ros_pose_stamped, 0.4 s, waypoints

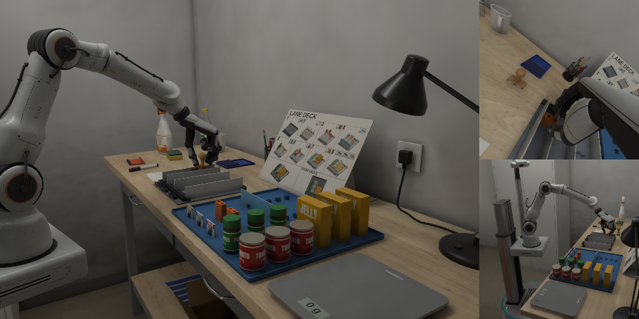R 735 94 84, 2 0 -100, 97 -25 2, 32, tips 21 40 177, 34 93 178, 9 93 178, -14 58 89, -30 56 80. Base. Camera -159 -1023 423, 68 70 -23, 71 -70 -2
pose: {position: {x: 0.7354, y: 0.0939, z: 0.0845}, orientation: {x: 0.791, y: 0.612, z: 0.004, w: 0.007}}
gripper: {position: 0.0318}
thumb: {thumb_x: 0.0212, thumb_y: 0.0399, thumb_z: 0.1771}
index: {index_x: 0.0335, index_y: 0.0928, index_z: 0.1783}
middle: {middle_x: 0.0087, middle_y: 0.0932, middle_z: 0.1785}
ring: {ring_x: -0.0140, ring_y: 0.0577, ring_z: 0.0893}
little: {little_x: -0.0304, little_y: 0.0560, little_z: 0.0804}
base: {forward: 0.0000, left: 0.0000, turn_left: 0.000}

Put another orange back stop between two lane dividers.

pose: {position: {x: 0.6609, y: -0.0245, z: 0.1075}, orientation: {x: 0.791, y: 0.612, z: 0.001, w: 0.002}}
gripper: {position: 0.0319}
thumb: {thumb_x: 0.0213, thumb_y: 0.0396, thumb_z: 0.1771}
index: {index_x: 0.0335, index_y: 0.0933, index_z: 0.1782}
middle: {middle_x: 0.0087, middle_y: 0.0929, middle_z: 0.1784}
ring: {ring_x: -0.0140, ring_y: 0.0573, ring_z: 0.0931}
little: {little_x: -0.0298, little_y: 0.0560, little_z: 0.0846}
base: {forward: 0.0000, left: 0.0001, turn_left: 0.000}
